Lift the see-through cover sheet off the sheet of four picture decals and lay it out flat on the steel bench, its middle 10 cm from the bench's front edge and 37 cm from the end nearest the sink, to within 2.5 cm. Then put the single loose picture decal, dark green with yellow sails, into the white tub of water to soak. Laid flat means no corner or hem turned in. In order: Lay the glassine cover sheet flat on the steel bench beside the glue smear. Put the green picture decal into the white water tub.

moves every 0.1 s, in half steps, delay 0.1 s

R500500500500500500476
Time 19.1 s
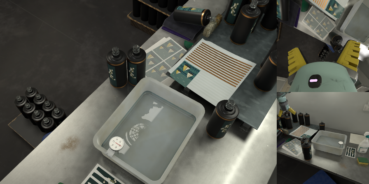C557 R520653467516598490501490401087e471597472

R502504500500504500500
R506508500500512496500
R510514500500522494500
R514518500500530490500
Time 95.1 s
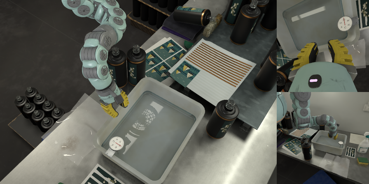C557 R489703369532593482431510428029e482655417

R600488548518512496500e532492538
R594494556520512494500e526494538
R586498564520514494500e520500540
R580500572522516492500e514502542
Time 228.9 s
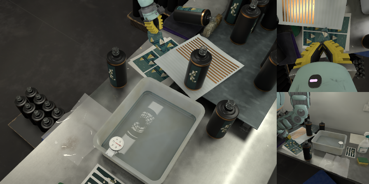C557 R522712477536588470436500423000e469649477

R516428452e484466506
R512432436500502500500e488472498
R508440428e492486490
R506448418500500502500e498496482
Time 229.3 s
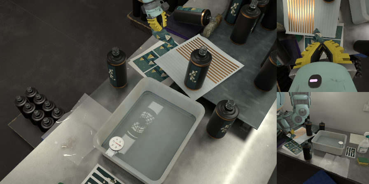C557 R525698464536588470435500424000e467643477

R502458408500500502500e502510472
R502466400e506520462
R500472394e514518458
R500476392498500498500e520510458
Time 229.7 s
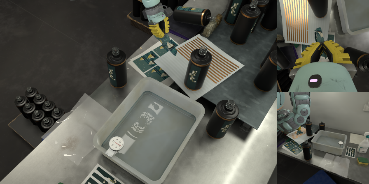C557 R526691444536589470435500424000e468646470

R496480390e526500460
R494484388500502500500e530500456
R490488388500504500500e534506448
R486492388e532510442
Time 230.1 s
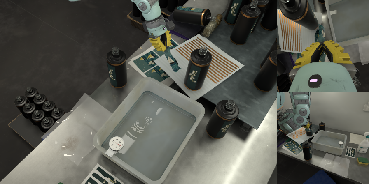C557 R525687421535589470434501425000e474646460

R482496390500504500500e532512436
R480500390500504502500e530514430
R478502388500504502500e528514424
R476506392500504502500e524512420
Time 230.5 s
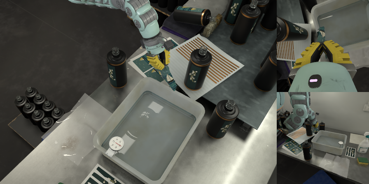C557 R521687398534589469432500426000e481649446

R474512394500504502500e522508420
R474522402500504502500e520502430
R476532412500504500500e514506434
R480546432e506510446
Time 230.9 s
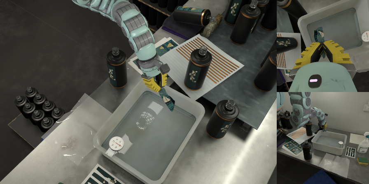C557 R517692377531590469430500428000e485650431

R484556448500502500500e502512460
R490562470500502500500
R494564484
R496564494e494518492
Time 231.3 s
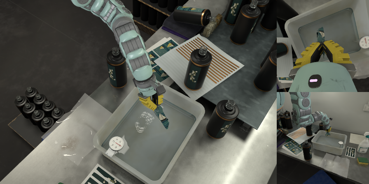C557 R515705369531590469430500429000e485654423

R496562498e496516492
R498558498e496514492
R496552498498500500500e494516490
R498536500
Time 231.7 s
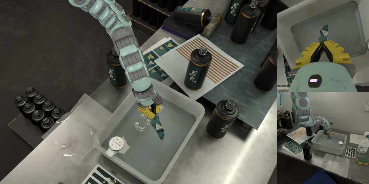C557 R514717369531590469430500429000e484658421

R500516502
hold
hold
hold
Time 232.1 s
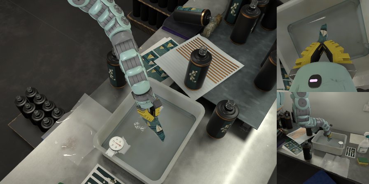C557 R514719369531590469429500429000e483658421

hold
hold
hold
hold
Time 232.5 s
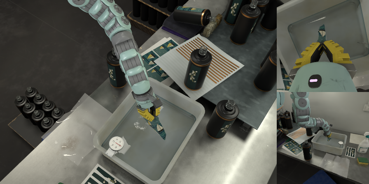C557 R514719369531590469429500429000e483658421

hold
hold
hold
hold
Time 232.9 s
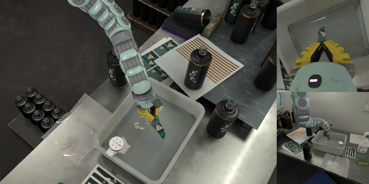C557 R514719369531590469429500429000e483658421

hold
hold
hold
hold
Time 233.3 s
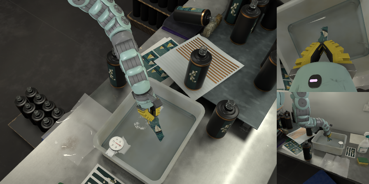C557 R514719369531590469429500429000e483658421

hold
hold
hold
hold
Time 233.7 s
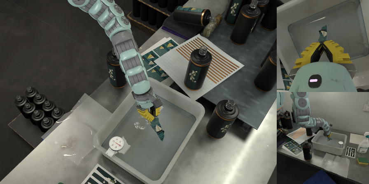C557 R514719369531590469429500429000e483658421

hold
hold
hold
hold
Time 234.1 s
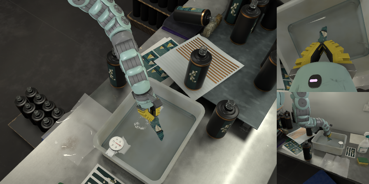C557 R514719369531590469429500429000e483658421

hold
hold
hold
hold
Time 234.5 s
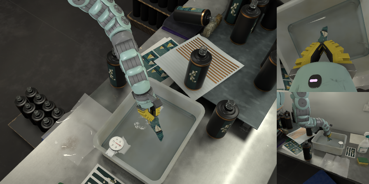C557 R514719369531590469429500429000e483658421

hold
hold
hold
hold
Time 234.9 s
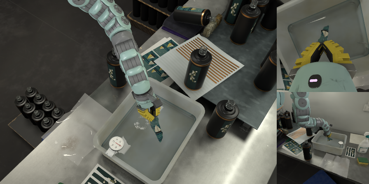C557 R514719369531590469429500429000e483658421

hold
hold
hold
hold
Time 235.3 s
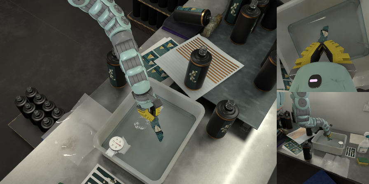C557 R514719369531590469429500429000e483658421

hold
hold
hold
hold
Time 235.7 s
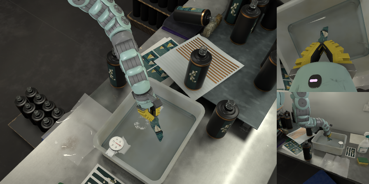C557 R514719369531590469429500429000e483658421

hold
hold
hold
hold
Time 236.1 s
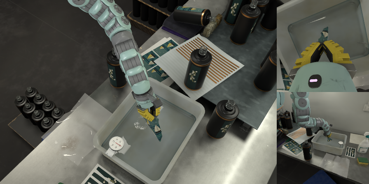C557 R514719369531590469429500429000e483658421

hold
hold
hold
R500504500
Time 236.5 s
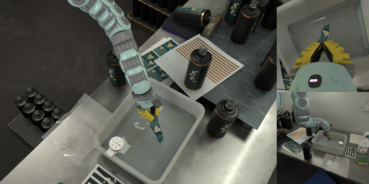C557 R514719369531590469429500429000e483658421

R502516498
R504530496
R504540496
R502546498
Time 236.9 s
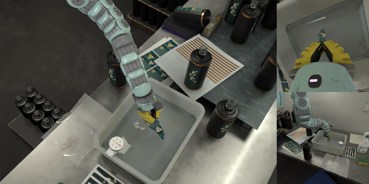C557 R515725368531590469430500429000e482661418

R502546496500500502500
R504544496
R504544494
R504546496
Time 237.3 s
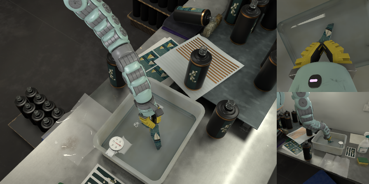C557 R516734368530590469430499429000e480664411

R504542496
R504534498
R504520498
hold
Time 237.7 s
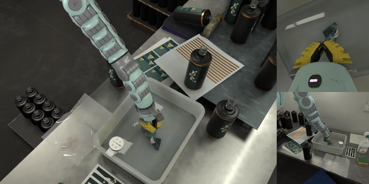C557 R516742367530590469429499429000e479665402

hold
R498502502
hold
hold
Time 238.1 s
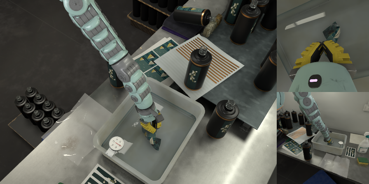C557 R516742367531590469429500429000e479664402

hold
hold
hold
R500500500500500500540
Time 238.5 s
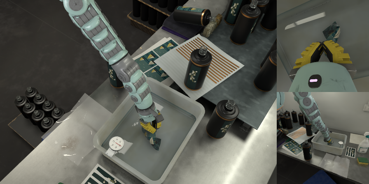C557 R516742367531590469429500429000e479664402

R500500500500500500540
R500500500500500500540
R500500500500500500540
R500500500500500500540
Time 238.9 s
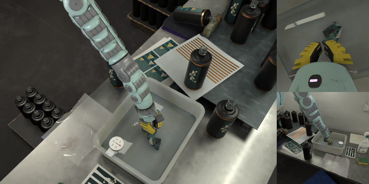C557 R516742367531590469429500429017e479664402

hold
hold
hold
hold
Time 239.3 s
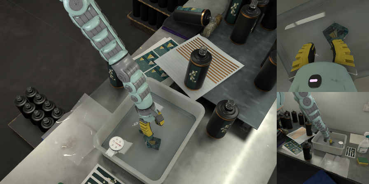C557 R516742367531590469429500429049e479664402

hold
hold
hold
hold
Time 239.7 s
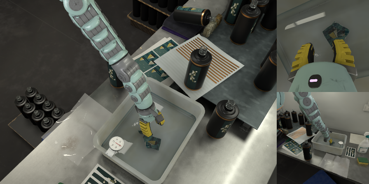C557 R516742367531590469429500429049e479664402

hold
hold
hold
R500492504
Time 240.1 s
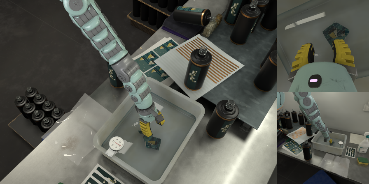C557 R516742367531590469429500429049e479664402

R498476506
R498462506
R496450506
R496440506e534466554
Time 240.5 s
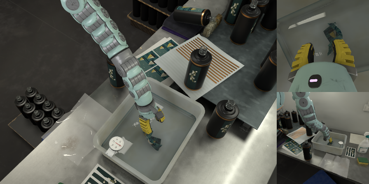C557 R517734368531590469430500429049e480663411

R496432508e542452548
R498424508500500500500
R496424508
R496434508e514466530
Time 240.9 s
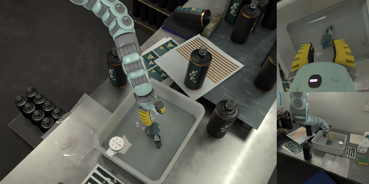C557 R516719370532589469430500429049e488653421

R500450508e506480522
R502472504e504490512
Re502498502
R502498498500500500500
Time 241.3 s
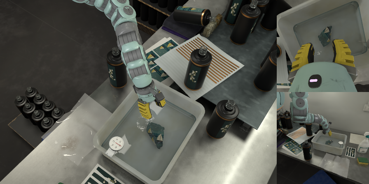C557 R516713371531590469430500429049e489650424

hold
hold
hold
R504476504e502494508
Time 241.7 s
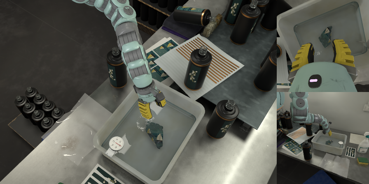C557 R516712371531590469430500429049e489650423

R512450508500502500500e506486516
R522420510e510478520
R528404514502504500500e512476520
R536396522502504500500e514478520
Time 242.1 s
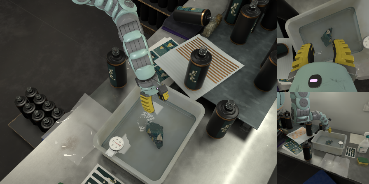C557 R519698373531590469429500430049e490646428

R542398530502504500500e520474520
R552410548502506500500e530464530
R560428564502506502500
R568448578502506502500
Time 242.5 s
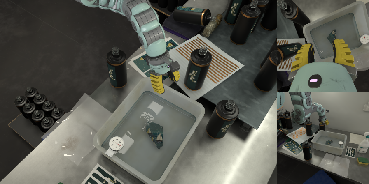C557 R528679381530590467426500433049e495639434

R570466586502506502500e526478552
R572478590502506502500e522490546
R568484590502508502500e520492542
R570486592500508500500e524486538
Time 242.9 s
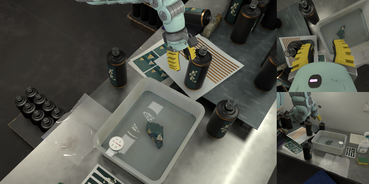C557 R543673400527590467423500436049e500636444

R570490590500506500500e524484534
R570496588502504500500
R566500582502504500500
R552506566
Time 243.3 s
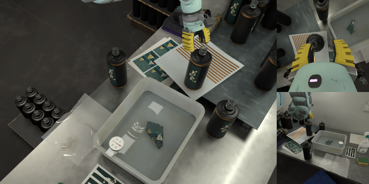C557 R556672418525590466420499440049e506632449

R536510546
R518508524
hold
hold
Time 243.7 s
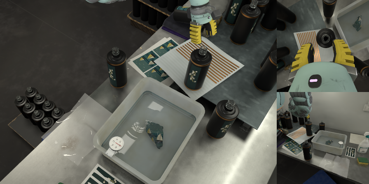C557 R561673425525591466420500440049e508631449

hold
R500514494
R502526488
R500532484
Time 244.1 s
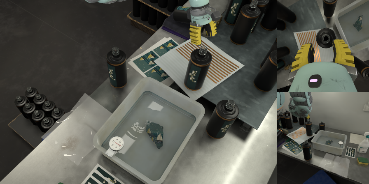C557 R561676424525591466420500440049e508633448

R502530484
R502532484
R502532482
R502530486
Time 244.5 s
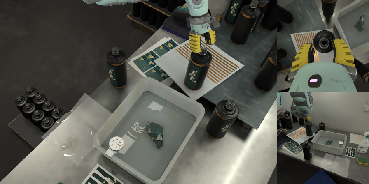C557 R561683420525591466420500440049e508636444

R502526488
R502516494
hold
R500500500
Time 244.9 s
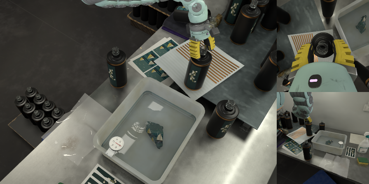C557 R562687419526591467420500440049e508638442

hold
R500500498500498500460
R498500500500498500460
R498500500500500500460
hold
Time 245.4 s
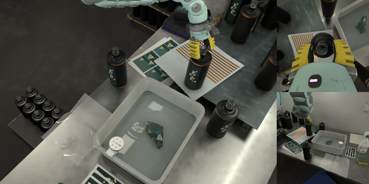C557 R562687419526591467421500439049e508638443

hold
hold
hold
R500500500500500500460
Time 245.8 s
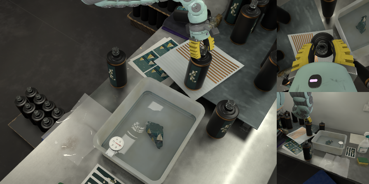C557 R562687419526591467421500439036e508638443

R500500500500500500464
hold
hold
hold
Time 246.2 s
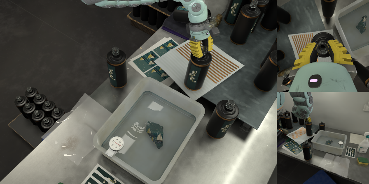C557 R562686419526591467421500439022e508638443

hold
R500502500
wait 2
R500490498
R498480498
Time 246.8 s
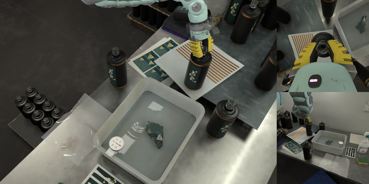C557 R562686419526591467421500439022e508638443

R500470498
R504470498
R504476500
hold
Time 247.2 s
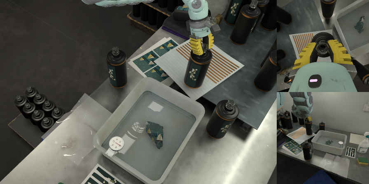C557 R562682419525591467421500439022e508635443

hold
hold
hold
hold
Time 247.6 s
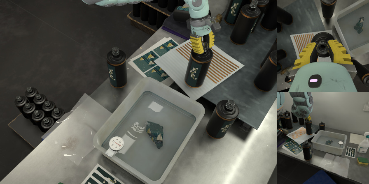C557 R562681419526591467421500439022e508635444

hold
R502496498
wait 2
R502496500
hold
R490494508
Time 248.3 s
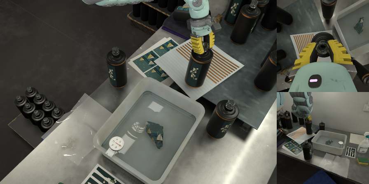C557 R562681418526591467421500439022e509635443

R470492520500498498500
R446492538500494500500
R424494548498490502500
R412496552498488502500e422504584
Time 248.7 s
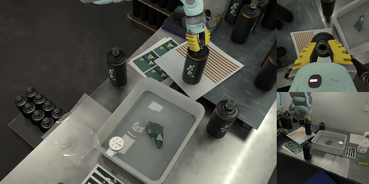C557 R554679423528591468423502437022e499635455

R406500552498490504500e420508574
R408502550498490504500e414512562
R406504544498488504500e410524544
R406504538498488502500e406528530
